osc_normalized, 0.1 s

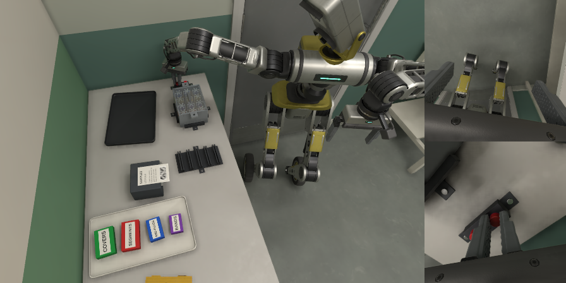R -92 -631 38, 0 0 -100, -20 -98 0, 14. L 404 -7 300, 0 0 -100, 0 -100 0, 110. Base. Camera 898 -399 934, -58 -3 -81, -7 100 1

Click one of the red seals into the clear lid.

[0.005, 0.002, 0.095, 0.000, 0.000, 0.000, 1.00, 0.000, 0.000, 0.000, 0.000, 0.000, 0.000, -1.00, 0.000, 0.000, 0.000]
